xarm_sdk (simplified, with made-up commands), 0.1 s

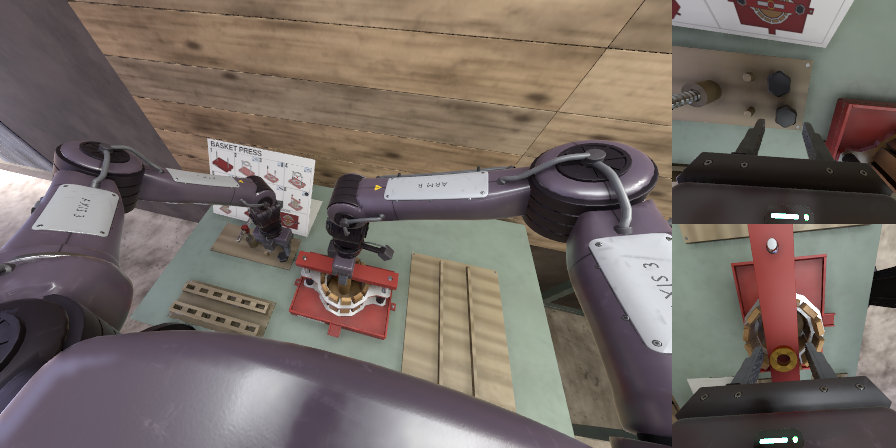R 399 65 195, 0 0 -100, -100 -1 0, 60. L 469 314 66, 0 0 -100, 1 -100 0, 54. Base. Camera 127 21 795, 56 15 -82, 26 -97 0
right.set_servo_cartesian([399.0, 65.1, 195.3, 179.9, -0.2, -89.6])
right.set_gripper_position(463)
left.set_servo_cartesian([468.7, 314.1, 65.6, 179.9, 0.1, 0.6])
left.set_gripper_position(414)
base.move(0.0, 0.0, 0.0)

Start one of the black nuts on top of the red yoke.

right.set_servo_cartesian([399.4, 65.0, 199.3, 179.9, -0.2, -89.6])
left.set_servo_cartesian([468.6, 314.1, 65.8, 180.0, 0.1, 0.6])
